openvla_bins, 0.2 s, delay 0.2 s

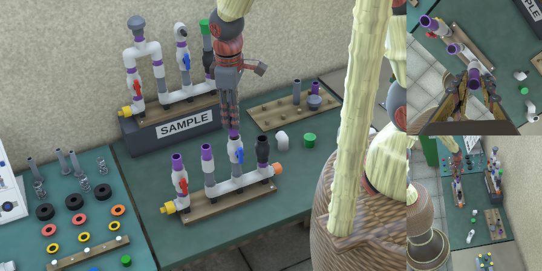R 78 -46 1266, 9 76 65, 30 -64 71, 24. Base. Camera 1087, -9 -76 -65

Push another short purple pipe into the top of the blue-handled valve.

129 132 131 128 128 128 0 128 128 128
